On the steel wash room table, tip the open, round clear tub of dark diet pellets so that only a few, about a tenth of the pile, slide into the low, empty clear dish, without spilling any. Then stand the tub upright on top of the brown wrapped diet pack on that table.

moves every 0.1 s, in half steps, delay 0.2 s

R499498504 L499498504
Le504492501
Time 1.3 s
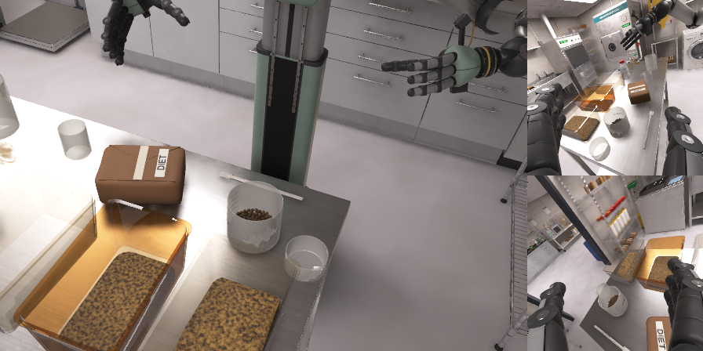C544 R447615464536531412411539477126t500425645i523574647m500574647r477574647e379626579 L571622457402513486491538592126t500576645i523426647m500426647r477426647e647628545

Le510478506
Le513470510
L501498503e513468511
Le512470509
L499500504500498500500e509476510
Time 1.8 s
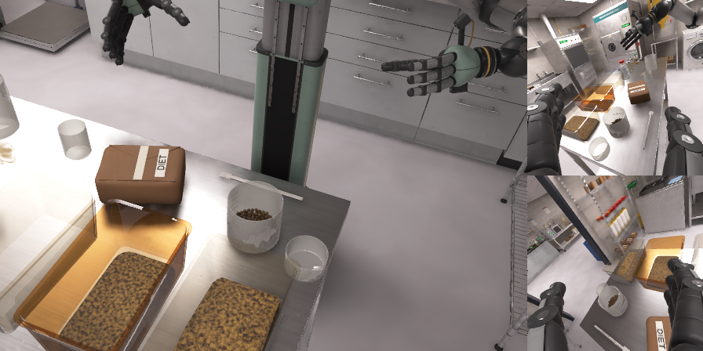C544 R447614464536531412411539477126t500425645i523574647m500574647r477574647e379625579 L571622457402513486492538592126t500576645i523426647m500426647r477426647e649624547

L488512508502492501500e501502520
L476528512504486501500
L463544518507476505500
L452556520509470505500
L446562524510468506500
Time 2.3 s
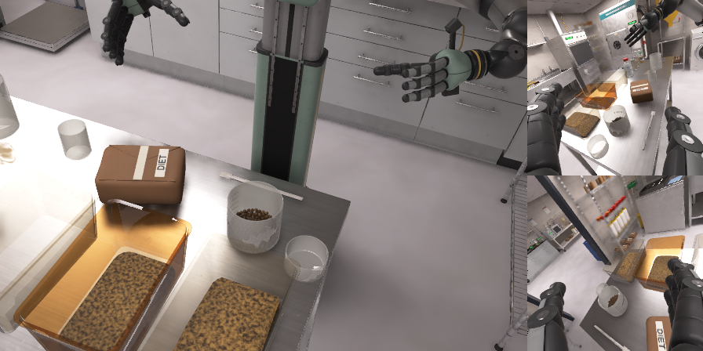C544 R447615464536532412411539477126t500425645i523574647m500574647r477574647e379625579 L568627458403513478484536592126t500576645i523426647m500426647r477426647e650623552

L448560523510466506500
L446562522511466504500e458550570
L446562522511466504500e456544564
L446564522510466506500
L449560521510468506500
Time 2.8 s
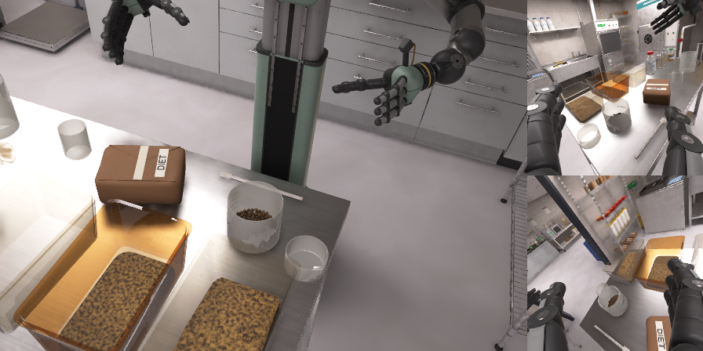C544 R447614464536531412411539477126t500425645i523574647m500574647r477574647e379625579 L554645463414511451454524586126t500576645i523426647m500426647r477426647e640639571

L449560521510466506500
L447562520511466504500
L447562520513468505500
L447564516512468507500
L443568508510466506500
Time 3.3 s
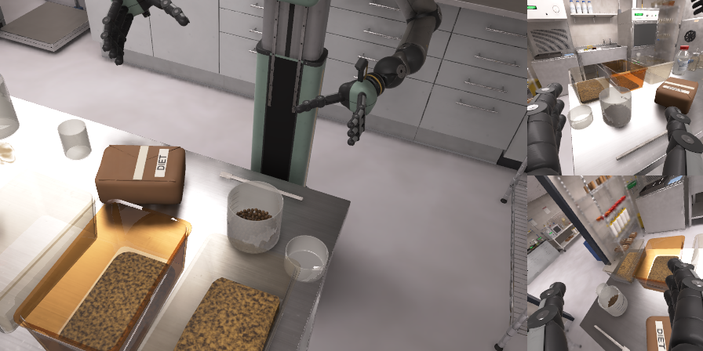C544 R447614464536531412411539477126t500425645i523574647m500574647r477574647e379626579 L540662468433513427428513568126t500576645i523426647m500426647r477426647e620654589

L440570500511466504500
L438570489511468504500
L439568474509472504500
L451554466507482503500e417526476
L466538461506490502500e472528455
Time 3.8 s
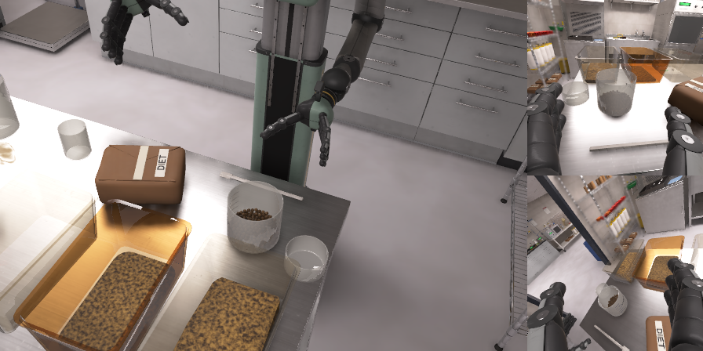C544 R447615464536531412411539477126t500425645i523574647m500574647r477574647e379626579 L524682467457518412410502544126t500576645i523426647m500426647r477426647e583664603

L483524466e495524457
L492512476e493518469
L496504488e494510483
Le498504493
hold
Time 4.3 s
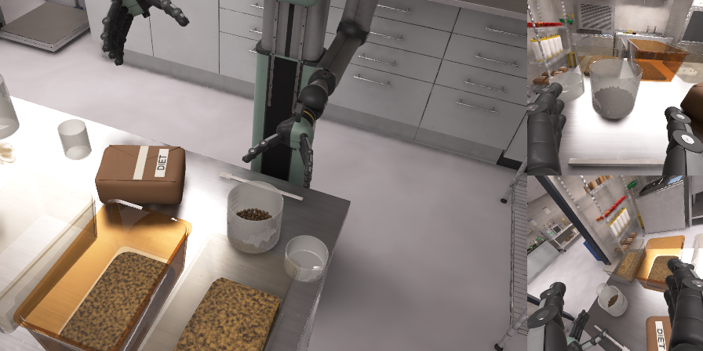C544 R447615464536531412411539477126t500425645i523574647m500574647r477574647e379626579 L516690458463521409408500538126t500576645i523426647m500426647r477426647e572670595

hold
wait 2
L504498500
L506498502
L506498502
R504498501 L504498501
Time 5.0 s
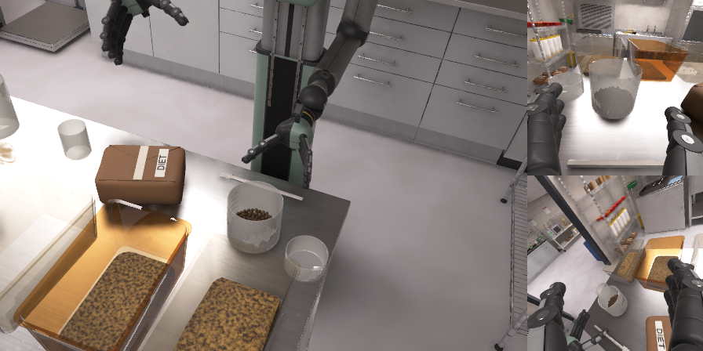C544 R447615464536531412411539477126t500425645i523574647m500574647r477574647e379626579 L516690458463521410408500538126t500576645i523426647m500426647r477426647e572670594

hold
hold
L495504481
L485508460
L480512447
L478514440
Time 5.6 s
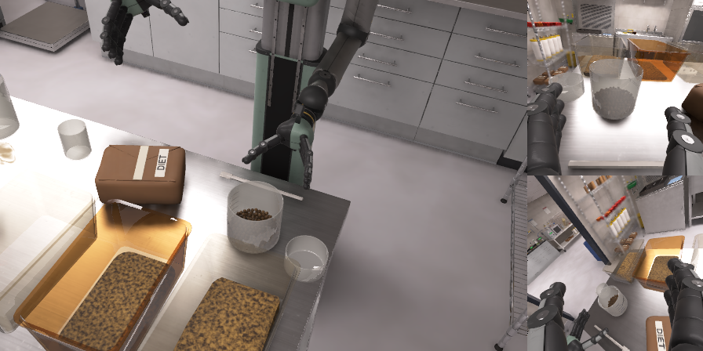C544 R447614464536531412411539477126t500425645i523574647m500574647r477574647e379626579 L516690456463521409408500538126t500576645i523426647m500426647r477426647e572671592

L476514435
L476514439
L481510450
L485508460
L489506472
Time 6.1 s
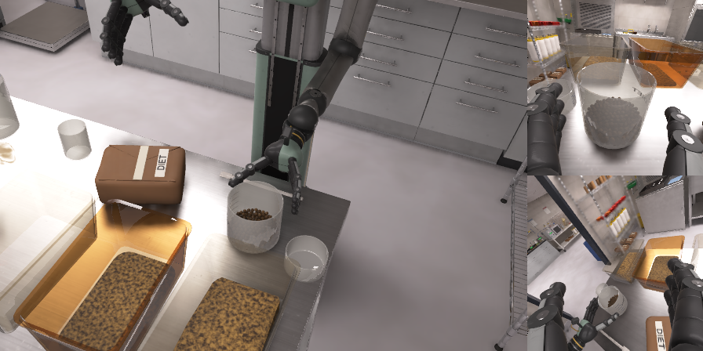C544 R447615464536531412411539477126t500425645i523574647m500574647r477574647e379626579 L509694439463521409407500538126t500576645i523426647m500426647r477426647e565677576

L493504480
L497500490
hold
hold
Lt500498500i500502500m500502500r500502500
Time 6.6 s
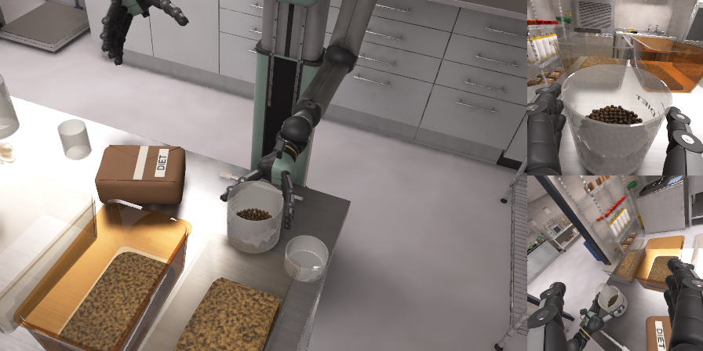C544 R447615464536531412411539477126t500425645i523574647m500574647r477574647e379626579 L506696431463521409407500538126t500576645i523426647m500426647r477426647e562678568

Lt500495500i500505500m500505500r500505500
Lt500495500i500505500m500505500r500505500
Lt500496500i500505500m500505500r500505500
Lt500496500i500504500m500504500r500504500
Li500504500m500504500r500504500
Lt500497500i500504500m500504500r500504500
Lt500497500i500499500m500504500r500504500
Lt500502500i500499500m500499500r500504500
Lt500500501i500501500m500501500r500499500
Lt500491502i500506501m500505501r500503501
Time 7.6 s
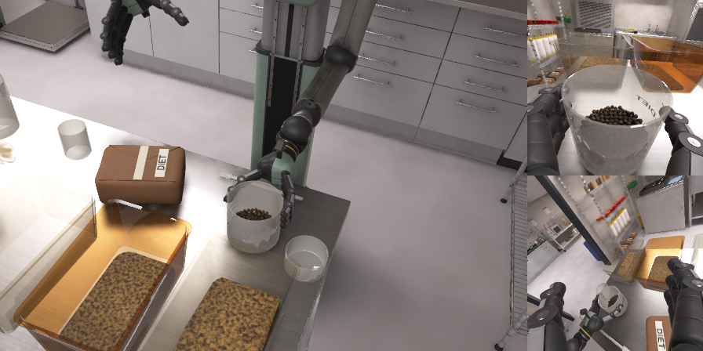C544 R447615464536531412411539477126t500425645i523574647m500574647r477574647e379626579 L506696431463521409407500538116t500569645i523434647m500435647r477437647e562678568

Lt500480503i500511502m500510502r500508502
Lt500475503i500513502m500513502r500513502
Li500514502m500513502
Lt500476502i500515502m500514502r500513502
hold
Li500514502
L504496501
L504478501
L504452500
L507424498499500497500
L516408498500500494500
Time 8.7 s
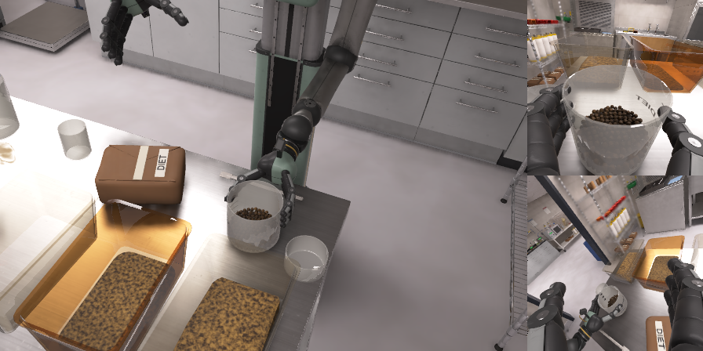C544 R447615464536531412411539477126t500425645i523574647m500574647r477574647e379626579 L506694431463521409407500538111t500566646i523436647m500437647r477438647e562678568

L536412490502498484500
L556428483504498474500
L564456478506498468500e527506457
L568474475505498465500
L567488477505498465500
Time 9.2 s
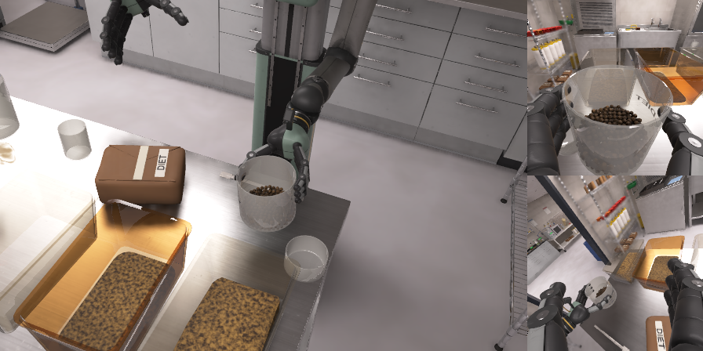C544 R447615464536531412411539477126t500425645i523574647m500574647r477574647e379626579 L513674429467527410408511537111t500566646i523436647m500437647r477438647e562679565

L566494478505498465500
L566494480505498465500
L564496480507498466500
L562498479507498466500
L555500479505498465500
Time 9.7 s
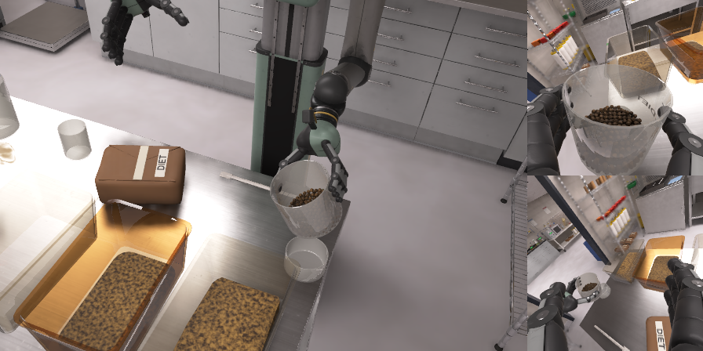C544 R447615464536531412411539477126t500425645i523574647m500574647r477574647e379625579 L531671422480541411416539537111t500566645i523437647m500437647r477438647e571679554

L545502483505498465500e550488449
L535506486505498465500e553484441
L528508487507498466500e551480436
L519510490507498466500e545476429
L512512492507500466500
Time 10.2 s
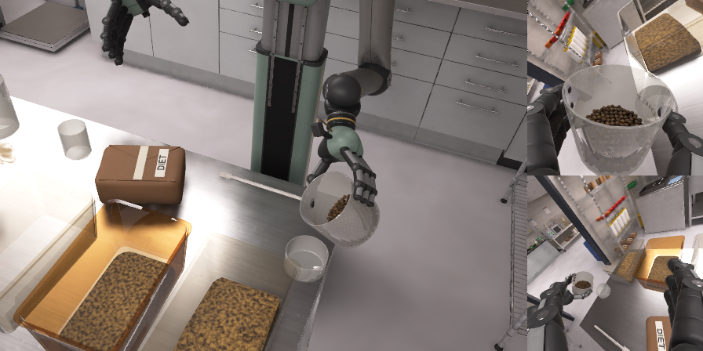C544 R447615464536531412411539477126t500425645i523574647m500574647r477574647e379625579 L545672417496549413432562538111t500566645i523437647m500438647r477439647e583677541

L509514493507500464500
L502514494506500464500
L500516496507498466500
L497514497506498468500
L494512500505500472500e459492463
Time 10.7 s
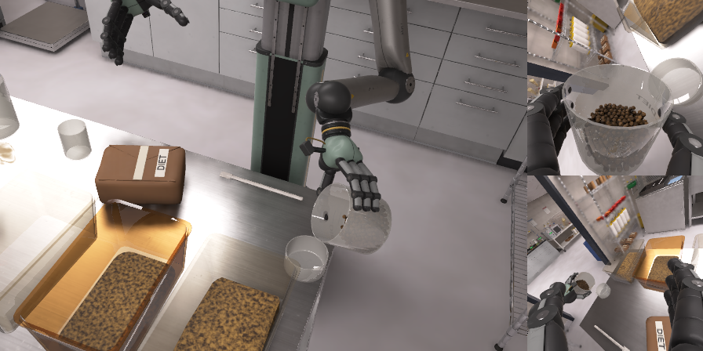C544 R447615464536531412411539477126t500425645i523574647m500574647r477574647e379625579 L549676414513553416455579542111t500567645i523437647m500438647r477439647e592670522

L493510502505500476500r500510501e447506486
L493510502505500481500e443510497
L494506500504498484500e446512507
L496504500501498487500e450514513
L499502504501500492500
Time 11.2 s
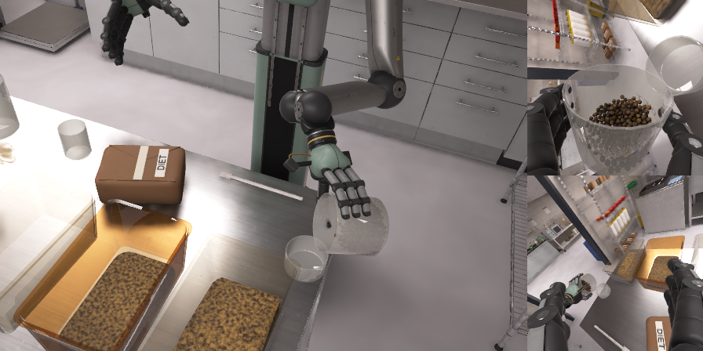C544 R447615464536531412411539477126t500425645i523574647m500574647r477574647e379625579 L548680413527552419475585546111t500567645i523437647m500438647r477439647e582668515

hold
L502496501
L502498501
hold
hold
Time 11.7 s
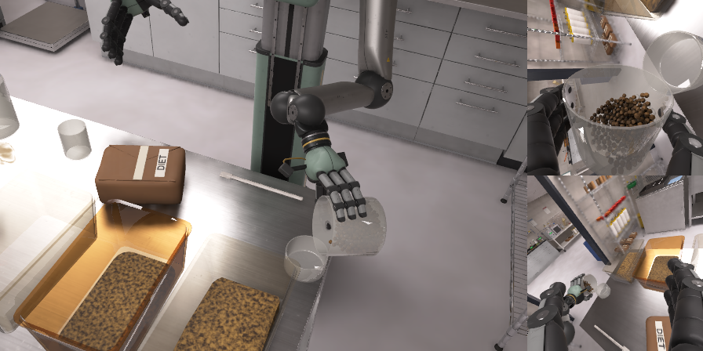C544 R447615464536531412411539477126t500425645i523574647m500574647r477574647e379625579 L547681413530551420480586547111t500567645i523437647m500438647r477439647e576670516

hold
hold
hold
hold
hold
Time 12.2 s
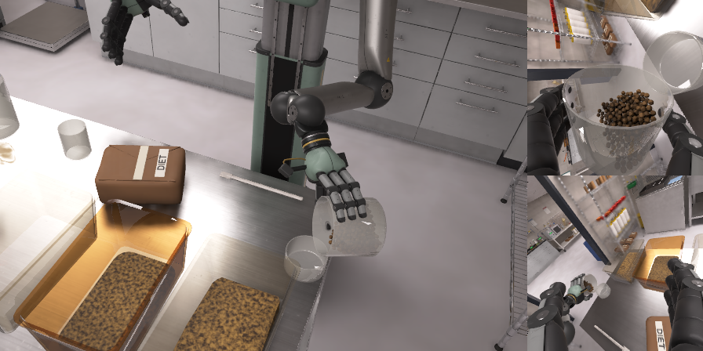C544 R447615464536531412411539477126t500425645i523574647m500574647r477574647e379625579 L547681413530551420480586547111t500567645i523437647m500438647r477439647e576670516

hold
hold
hold
hold
hold
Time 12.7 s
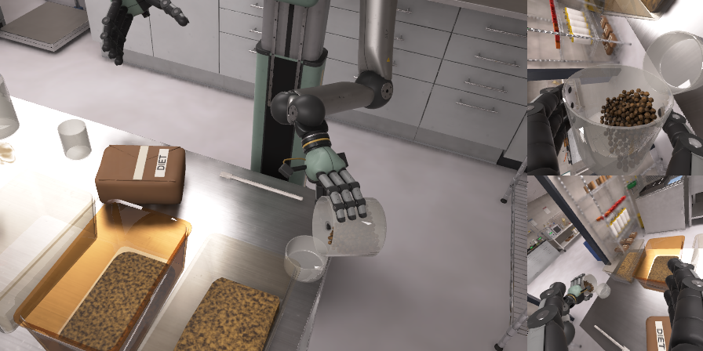C544 R447615464536531412411539477126t500425645i523574647m500574647r477574647e379625579 L547681413530551420480586547111t500567645i523437647m500438647r477439647e576670516

hold
hold
hold
hold
hold
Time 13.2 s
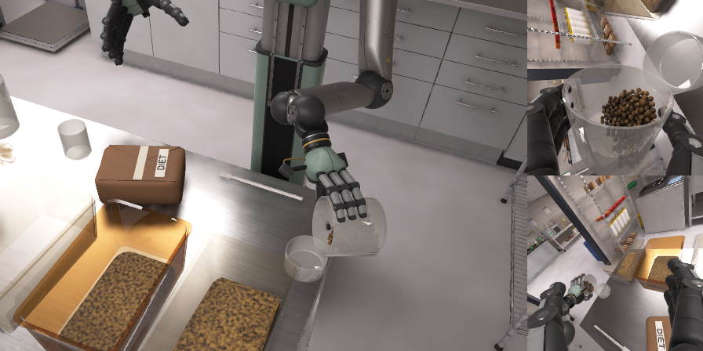C544 R447615464536531412411539477126t500425645i523574647m500574647r477574647e379625579 L547681413530551420480586547111t500567645i523437647m500438647r477439647e576670516

hold
hold
L500496500500500494500e478504507
L498498499500500489500e461506511
L496500500502500488500e462506509
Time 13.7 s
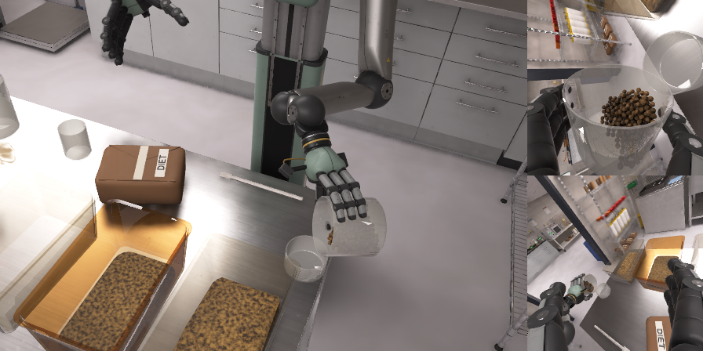C544 R447615464536531412411539477126t500425645i523574647m500574647r477574647e379625579 L547681413530551420480586547111t500567645i523437647m500438647r477439647e576670516

L497498501502500488500e464504505
L498498499501500487500e466502504
L498498499501500487500e466500504
L496496500502500488500e464500503
L495494502502500488500e463500503
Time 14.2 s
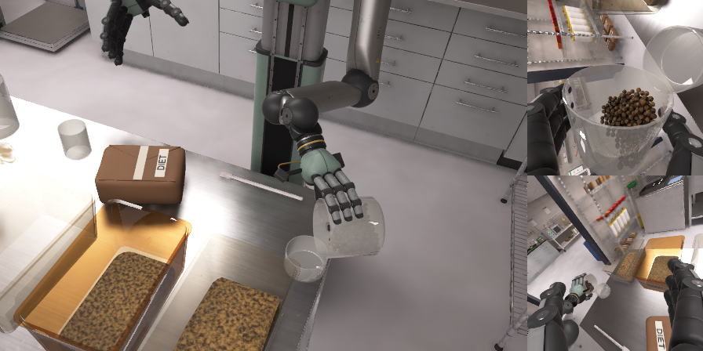C544 R447615464536531412411539477126t500425645i523574647m500574647r477574647e379625579 L546681412535549420489587549111t500567645i523437647m500438647r477439647e567672519

L496494500502498490500
L496494500502498490500e471498502
L497496501501500492500t500473502m500514501r500513501e474500507
L499498502500500494500e479500509
hold
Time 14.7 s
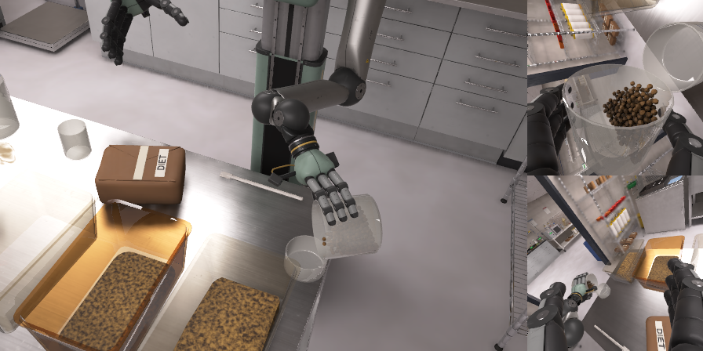C544 R447615464536531412411539477126t500425645i523574647m500574647r477574647e379625579 L544681411541547422498586551111t500567645i523437647m500438647r477439647e559672520

L501496503500500500500
L507498503499500508500i500514501r500513501e497506514
L513500505495500518500e495512528
L515502506495500519500e499512532
L513500505496500516500e500508523
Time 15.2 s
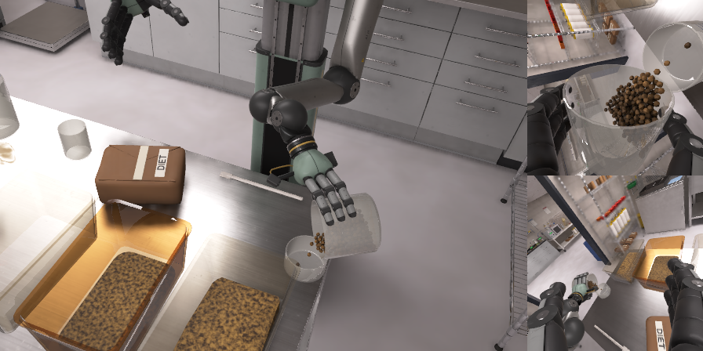C544 R447615464536531412411539477126t500425645i523574647m500574647r477574647e379625579 L544681411540547422498586551111t500567645i523438647m500439647r477440647e556672523

L507500503e499504513
L504498501499500502500
hold
hold
hold
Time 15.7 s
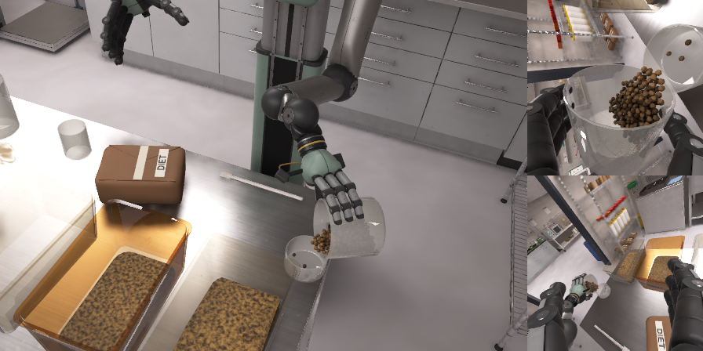C544 R447615464536531412411539477126t500425645i523574647m500574647r477574647e379625579 L546682412535549420488587549111t500568645i523438646m500439647r477440647e556674528

hold
hold
L500498504
hold
hold
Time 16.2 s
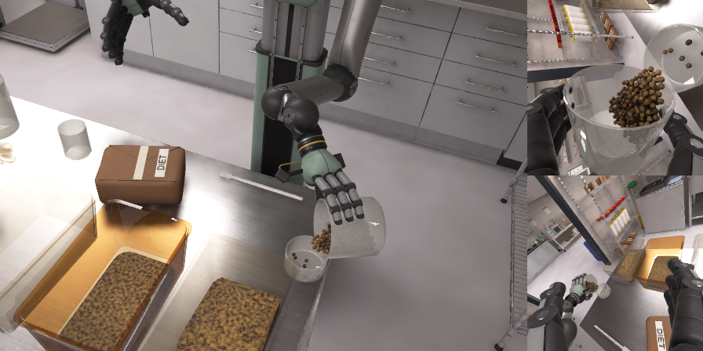C544 R447615464536531412411539477126t500425645i523574647m500574647r477574647e379625579 L546682412535549420488587548111t500568645i523438646m500439647r477440647e556674528

hold
hold
hold
L497494501501500492500e479496498
L492492499502500484500e460492499
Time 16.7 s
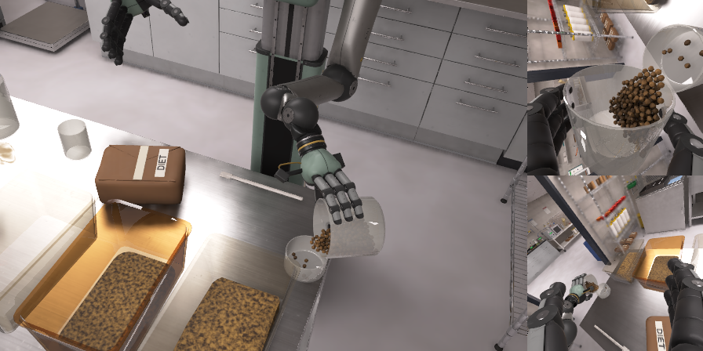C544 R447615464536531412411539477126t500425645i523574647m500574647r477574647e379625579 L546682412535549420488587548111t500568645i523438646m500439647r477440647e556674528

L491494501502500484500e461492500
L493494502502500488500e470494499
L496494500502500490500e473492498
L497494501502500490500
hold
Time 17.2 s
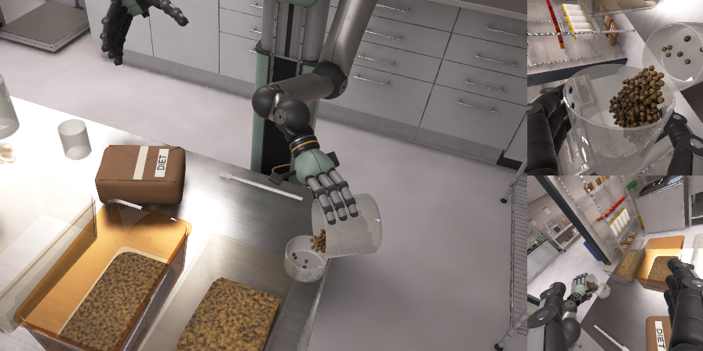C544 R447615464536531412411539477126t500425645i523574647m500574647r477574647e379625579 L544681412540547421497586550111t500568645i523438646m500439647r477440647e549673529

hold
L507502503499500508500
L514504503495500518500
L516502504495500519500
L516500504497500518500
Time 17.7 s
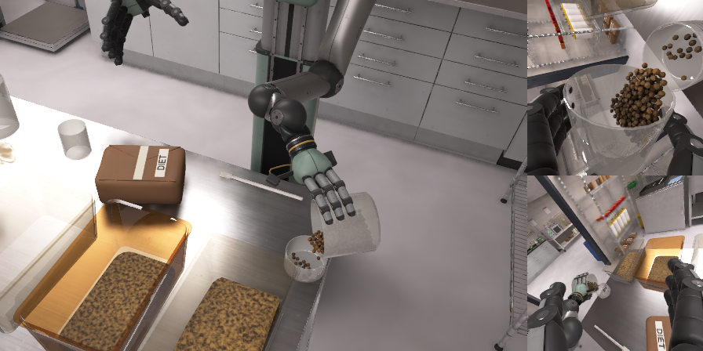C544 R447615464536531412411539477126t500425645i523574647m500574647r477574647e379625579 L544681412541547422499586551111t500568645i523438646m500439647r477440647e547673529

L509498504498500510500
hold
hold
hold
hold
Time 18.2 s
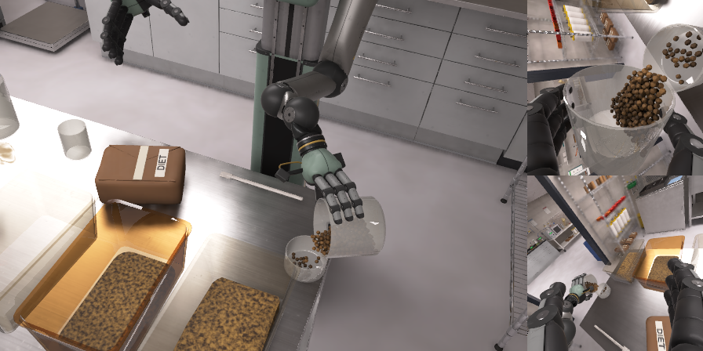C544 R447615464536531412411539477126t500425645i523574647m500574647r477574647e379625579 L546681412535549420488587549111t500568645i523438646m500439647r477440647e550674532

hold
hold
hold
hold
hold
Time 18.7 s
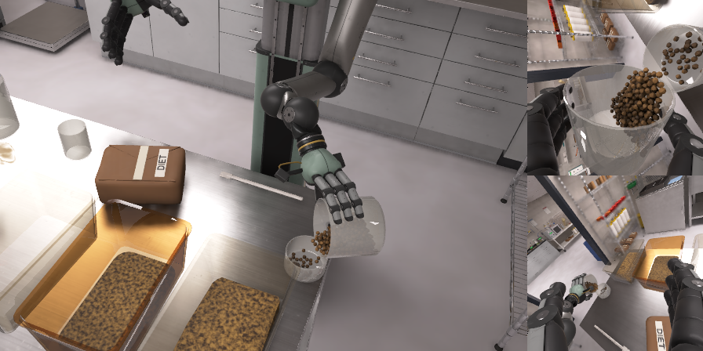C544 R447615464536531412411539477126t500425645i523574647m500574647r477574647e379625579 L546681412535549420488587549111t500568645i523438646m500439647r477440647e550674532

hold
hold
hold
hold
hold
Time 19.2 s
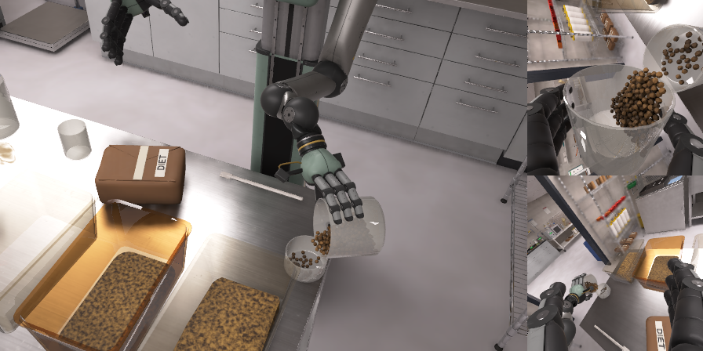C544 R447615464536531412411539477126t500425645i523574647m500574647r477574647e379625579 L546681412535549420488587549111t500568645i523438646m500439647r477440647e550674532

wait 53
Le510500491
Le526500482
L504498501499500502500e532500478
L509498504498500510500e529502492
L513498505496500522500e526508510
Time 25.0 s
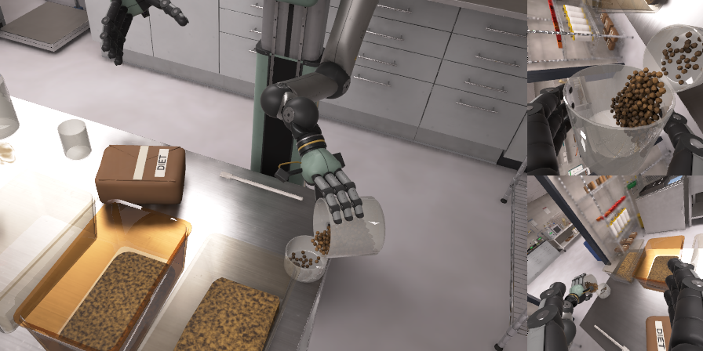C544 R447615464536531412411539477126t500425645i523574647m500574647r477574647e379625579 L546681412535549420488587548111t500568645i523438646m500439647r477440647e552674531

L518496505495500530500
L519494505493500534500
L519490505493500536500
L519488505493500536500
L519484505491500533500
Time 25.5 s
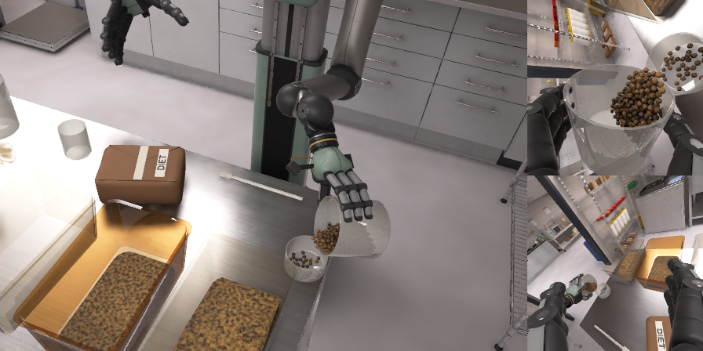C544 R447615464536531412411539477126t500425645i523574647m500574647r477574647e379625579 L549681413524553418470584545111t500568645i523438646m500439647r477440647e560676534

L518478505491500533500
L515470506493502536500
L510464506493502536500
L503462510493502536500
L490462513493502534500
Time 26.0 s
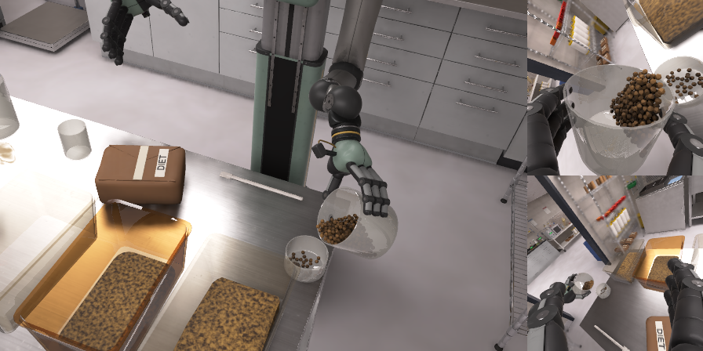C544 R447615464536531412411539477126t500425645i523574647m500574647r477574647e379625579 L553676413506552415443572540111t500568645i523438646m500439647r477440647e562678544

L465470523496506533500e467496524
L440476533497510529500e503502527
L425484539500512523500e515504527
L416490540499514519500e514504525
L412494539500514517500e511502521
